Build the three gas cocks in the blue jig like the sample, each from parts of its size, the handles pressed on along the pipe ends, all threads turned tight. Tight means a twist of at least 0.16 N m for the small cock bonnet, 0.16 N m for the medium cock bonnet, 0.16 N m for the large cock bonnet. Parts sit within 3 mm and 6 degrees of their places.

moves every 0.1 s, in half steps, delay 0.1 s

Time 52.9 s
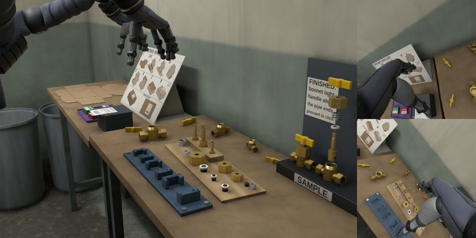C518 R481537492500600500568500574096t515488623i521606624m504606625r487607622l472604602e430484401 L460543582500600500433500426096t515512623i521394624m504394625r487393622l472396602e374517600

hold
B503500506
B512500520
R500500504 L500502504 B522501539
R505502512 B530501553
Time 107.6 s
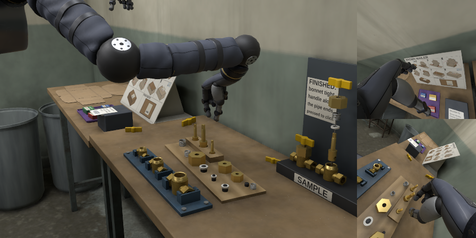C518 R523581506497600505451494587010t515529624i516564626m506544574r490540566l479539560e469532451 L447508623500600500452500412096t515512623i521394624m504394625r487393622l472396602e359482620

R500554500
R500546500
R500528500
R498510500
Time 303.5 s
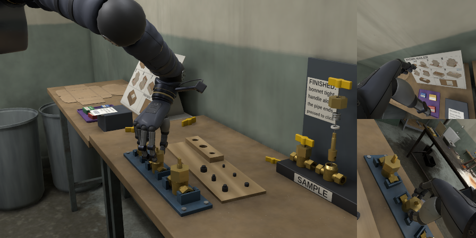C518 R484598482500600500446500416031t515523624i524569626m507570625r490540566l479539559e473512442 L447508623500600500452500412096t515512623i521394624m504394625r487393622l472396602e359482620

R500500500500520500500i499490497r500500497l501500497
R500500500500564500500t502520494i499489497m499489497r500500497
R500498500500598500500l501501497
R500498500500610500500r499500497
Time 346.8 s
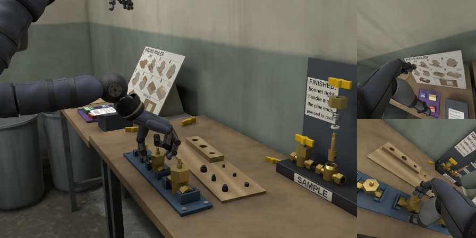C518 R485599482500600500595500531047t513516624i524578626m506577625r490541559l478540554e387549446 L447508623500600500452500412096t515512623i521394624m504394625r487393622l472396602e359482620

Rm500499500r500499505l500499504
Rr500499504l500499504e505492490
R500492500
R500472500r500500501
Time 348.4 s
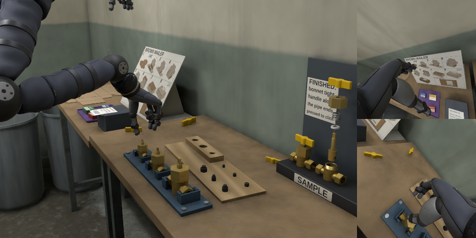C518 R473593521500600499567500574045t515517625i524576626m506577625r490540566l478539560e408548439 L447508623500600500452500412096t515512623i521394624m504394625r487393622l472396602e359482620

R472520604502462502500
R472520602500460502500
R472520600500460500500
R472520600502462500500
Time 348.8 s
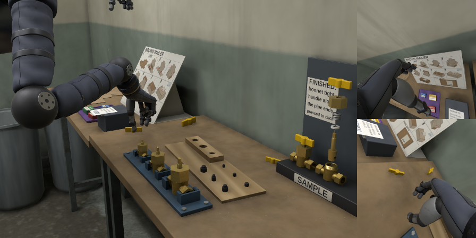C518 R466598544500600499542501591045t515517625i524576626m506577625r490540566l478539560e423556448 L447508623500600500452500412096t515512623i521394624m504394625r487393622l472396602e359482620

R474520600502462500500
R474518600502462500500
R475516590500466502500
R480512569500474502500
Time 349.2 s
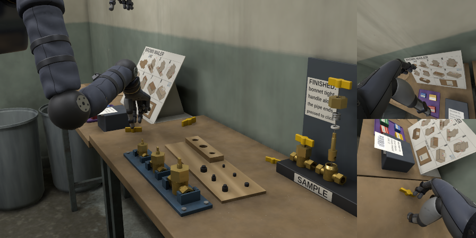C518 R460602565500600499514500599045t515517625i524576626m506577625r490540566l478539560e436562463 L447508623500600500452500412096t515512623i521394624m504394625r487393622l472396602e359482620

R488508545502484500500
R495504518502492500500
R496500504
hold
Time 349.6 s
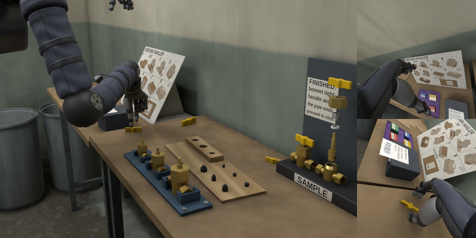C518 R458604573500600499503501600045t515517625i524576626m506577625r490540566l478539560e442563472 L447508623500600500452500412096t515512623i521394624m504394625r487393622l472396602e359482620

hold
R502514500e490504501
R502526500
R500530500
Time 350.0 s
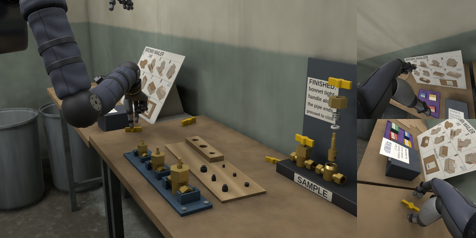C518 R458606573500600500503500600045t515517625i524576626m506577625r490540566l478539560e441564472 L447508623500600500452500412096t515512623i521394624m504394625r487393622l472396602e359482620

R500528500
R500516500
R500506498
hold
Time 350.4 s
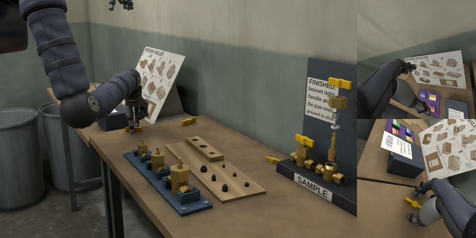C518 R458610573500600500503500600045t515517625i524576626m506577625r490540566l478539560e440564472 L447508623500600500452500412096t515512623i521394624m504394625r487393622l472396602e359482620

R500500500
Rt500505500i500495500m500496500
Ri500494500m500495500
Rt500505500i500494500m500495500
Rt500505500i500494500m500495500
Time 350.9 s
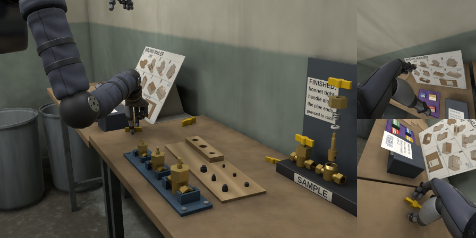C518 R458611573500600500503500600038t515520625i524573626m506574625r490540566l478539560e440564472 L447508623500600500452500412096t515512623i521394624m504394625r487393622l472396602e359482620

Rt500505500i500494500m500495500
Rt500505500i500494500m500495500
Rt500505500i500494500m500495500
Rt500505500i500494500m500495500
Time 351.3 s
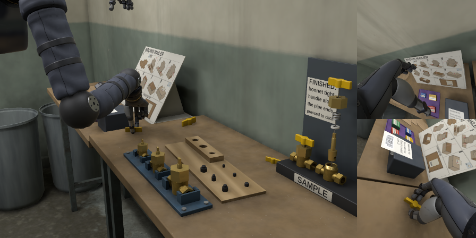C518 R458610573500600500503500600026t515526625i524565626m506567625r490540566l478539560e440564472 L447508623500600500452500412096t515512623i521394624m504394625r487393622l472396602e359482620

Rt500505500i500494500m500495500
Rt500505500i500493500m500495500
Rt500506500i500493500m500495500
Rt500506499i499493499m500495500
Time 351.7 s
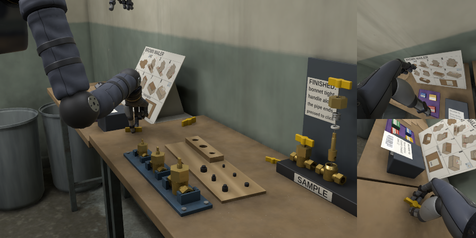C518 R458610573500600500503500600014t515531625i524558626m506561625r490540566l478539560e440564472 L447508623500600500452500412096t515512623i521394624m504394625r487393622l472396602e359482620

Rt500501499i499498499m500497500
Rt501508498i498495498m500498499l500500499
Rt502514496i498494498m500496498r500500497l501500497
Rt502518494i498492497m500494496
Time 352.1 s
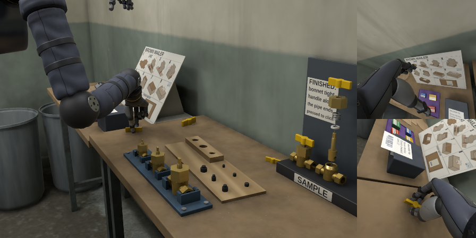C518 R458610573500600500503500600011t514531625i524555626m506559626r490540566l478539560e440564472 L447508623500600500452500412096t515512623i521394624m504394625r487393622l472396602e359482620

R500496500t502516495i498491497r500500497l501501497
R500478500m499492496r500500497l501501497
R502460494500502500500r500500497
R510458463500512500500t502510497i499493497m499494498r500500497l500500498
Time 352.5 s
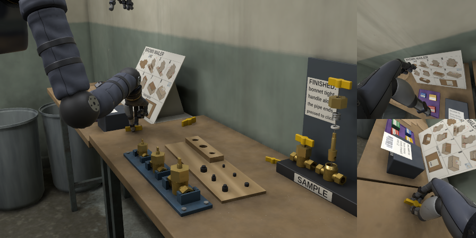C518 R458609573500600500503500600007t514535624i524555626m506559625r490540562l479540556e440564472 L447508623500600500452500412096t515512623i521394624m504394625r487393622l472396602e359482620

R518464429500524500500m500495498r500500497l500500498
R523472407500532500500t502511497l500500498
R526476398500536500500t503513496i498492498m500494498r500501498l500501498e446474421
R526478396500536500500t503515495i497492497m500494497e438472425
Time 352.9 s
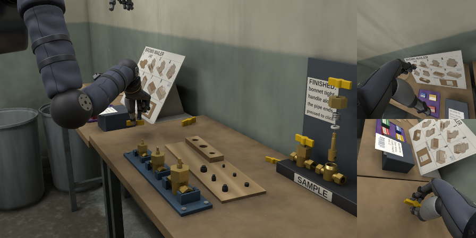C518 R462601560500600500519500598007t514534624i525555626m506558625r491540559l479540553e436560460 L447508623500600500452500412096t515512623i521394624m504394625r487393622l472396602e359482620

R528478398498536500500i497491497m500493497r499501499l500501499
R528480398498538500500r499501499l500501499
R528480398500538500500
R528480396500536500500r500501499
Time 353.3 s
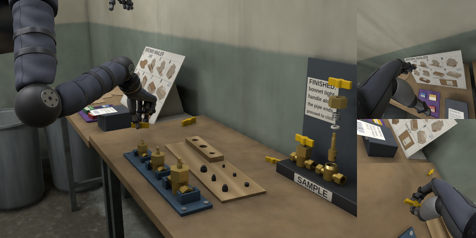C518 R468596538500600500546500589007t514534624i524555626m506558625r490541557l479541552e423553444 L447508623500600500452500412096t515512623i521394624m504394625r487393622l472396602e359482620

R528478396498536500500
R526478396498538500500
R528480398498538500500r500502499
R528480398500536498500
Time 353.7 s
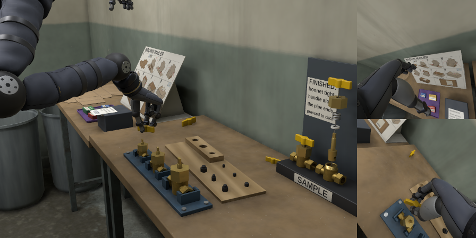C518 R474591518499600500566500575007t514534624i524555626m506558625r490542556l478542551e410544434 L447508623500600500452500412096t515512623i521394624m504394625r487393622l472396602e359482620

R528480398500536498500
R526480398498536500500
R525482406498534500500
R518500433500524500500
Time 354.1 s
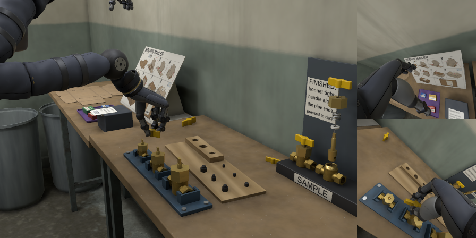C518 R482586493500600500586500551007t514534624i524555626m506558625r490543556l478542551e399536430 L447508623500600500452500412096t515512623i521394624m504394625r487393622l472396602e359482620

R510518461500514500500t502513496i498492497m500495498
R505516484t502511497i498493497
R502506496
R500500500498500500500
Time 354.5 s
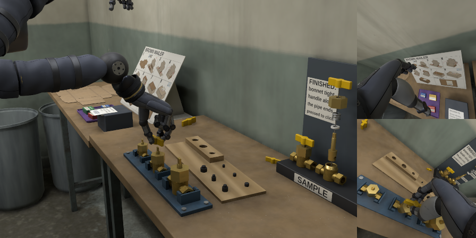C518 R485588482500600500592500540007t514534624i524555626m506558625r490543556l478542551e395535430 L447508623500600500452500412096t515512623i521394624m504394625r487393622l472396602e359482620

hold
hold
R500502502500508500500
R500506502500516500500
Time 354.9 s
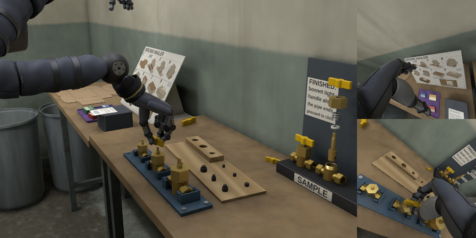C518 R485588482500600500592501540008t514534624i524555626m506558625r490543556l478542551e395535430 L447508623500600500452500412096t515512623i521394624m504394625r487393622l472396602e359482620

R498508502500520500500
R498508502500518500500
R500510502500512500500
R500512502
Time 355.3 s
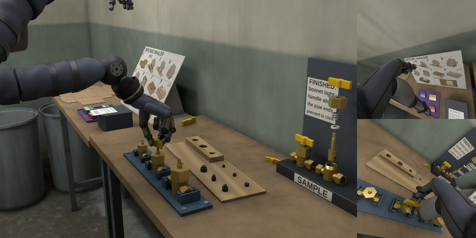C518 R485590483500600500596501528008t514534624i524555626m506558625r490543556l478542551e392541435 L447508623500600500452500412096t515512623i521394624m504394625r487393622l472396602e359482620

R500508500
hold
hold
hold
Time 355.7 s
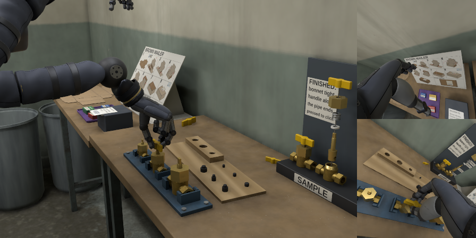C518 R485591483499600500597501526008t514534624i524555626m506558625r490543556l478542551e392542437 L447508623500600500452500412096t515512623i521394624m504394625r487393622l472396602e359482620

Rt504521493i498489496m499490496r500499501l500500501
R500500500t506534484i496482492m499484491r500499502
R500504500t507541478i494478490m499480489r500500501
R500508500i492480490m498480488
R498514500t508541477i491482491r499500499l500500499
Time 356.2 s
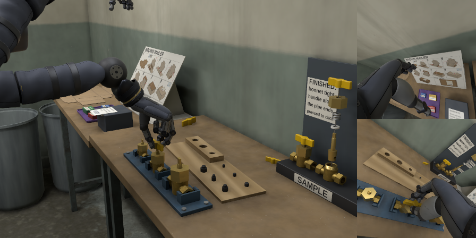C518 R485592483500600500597501526005t514535624i528552625m507558625r490543557l478542552e392542437 L447508623500600500452500412096t515512623i521394624m504394625r487393622l472396602e359482620

R498516500i492480490
R498518500t509543475i492478489m499479488r500500499
R500522498t510547470i492476487m498477486
R500528498t511551464i491474485m498475484
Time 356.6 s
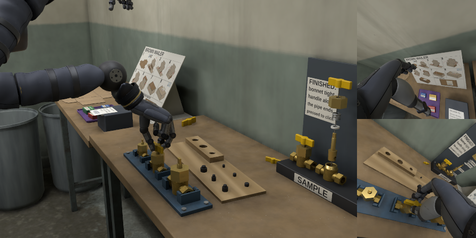C518 R485593483500600500597500526005t514535624i525553625m506557624r490543556l478542551e391543437 L447508623500600500452500412096t515512623i521394624m504394625r487393622l472396602e359482620

R500532498t511552462i491472483
R498532498
hold
R498520498
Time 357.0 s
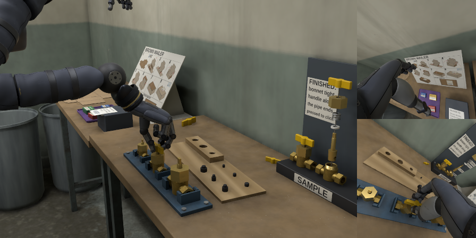C518 R485594483502600500597498526004t512536624i524552625m506557623r490543556l478542551e391543438 L446507623500600500452500412096t515512623i521394624m504394625r487393622l472396602e359482620

R498512496
R500504498
R498498498
R498498498
